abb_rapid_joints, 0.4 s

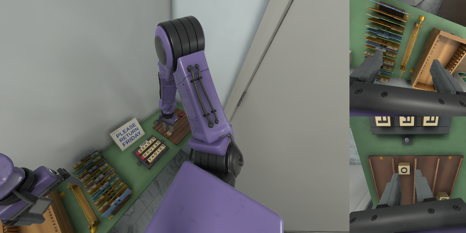R joints 148 12 -30 123 24 -29 48, 364 -430 56, 1 1 -100, 100 5 1, 30. L joints 152 12 41 110 -13 -69 71, 420 59 212, 0 0 -100, 0 100 0, 94. Torso joints 705. Base. Head -58 46. Camera 93 -68 633, 37 -59 -72, -85 -53 0
T_ROB_R: MoveAbsJ [148.3,11.7,-29.7,122.9,23.9,-29.0,48.4], vmax, fine, tool0;
T_ROB_R: g_MoveTo 29.8;
T_ROB_L: MoveAbsJ [151.8,11.8,41.3,110.4,-12.8,-68.7,71.3], vmax, fine, tool0;
T_ROB_L: g_MoveTo 94.0;
Set_torso [705.5];
Set_base [0.0,0.0,0.0];
Set_head [-57.9,46.0];

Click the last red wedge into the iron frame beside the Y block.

T_ROB_R: MoveAbsJ [144.8,24.4,-38.2,105.1,19.2,-38.7,39.8], vmax, fine, tool0;
T_ROB_L: MoveAbsJ [151.8,11.8,41.3,110.4,-12.7,-68.7,71.4], vmax, fine, tool0;
Set_base [0.1,0.0,0.0];
